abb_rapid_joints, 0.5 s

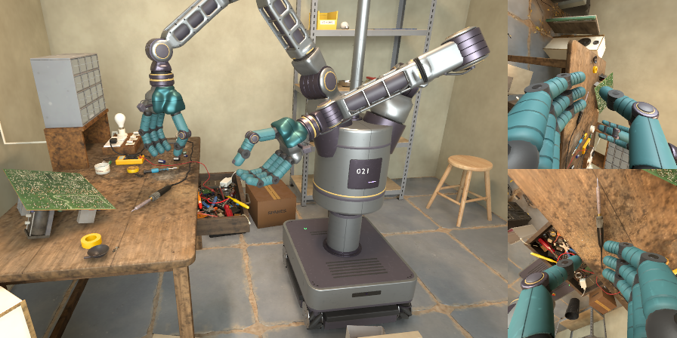R joints 55 13 -16 96 -4 53 57, 244 -832 949, 0 0 -100, -58 -82 0, 49, tips 0 -40 231, 37 37 234, 0 38 235, -37 38 235. L joints -12 73 45 111 12 -34 107, 493 -573 952, 29 -87 -40, 12 -38 92, 31, tips 0 31 232, 37 -28 235, 0 -28 235, -37 -28 234. Torso joints 8. Camera 1511 -675 1347, -92 12 -36, 13 99 0
T_ROB_R: MoveAbsJ [55.5,13.3,-15.7,95.6,-4.0,52.6,56.9], vmax, fine, tool0;
T_ROB_R: g_MoveTo 49.2;
T_ROB_R: Set_thumb [0.0,-39.8,231.4];
T_ROB_R: Set_index [36.8,37.2,234.2];
T_ROB_R: Set_middle [0.0,37.8,234.9];
T_ROB_R: Set_ring [-36.8,37.6,234.7];
T_ROB_L: MoveAbsJ [-12.2,72.5,44.8,111.4,11.7,-33.9,107.4], vmax, fine, tool0;
T_ROB_L: g_MoveTo 30.5;
T_ROB_L: Set_thumb [0.0,30.7,231.6];
T_ROB_L: Set_index [36.8,-27.7,234.5];
T_ROB_L: Set_middle [0.0,-28.1,234.6];
T_ROB_L: Set_ring [-36.8,-27.5,234.4];
Set_torso [8.3];

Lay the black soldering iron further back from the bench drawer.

Stop;
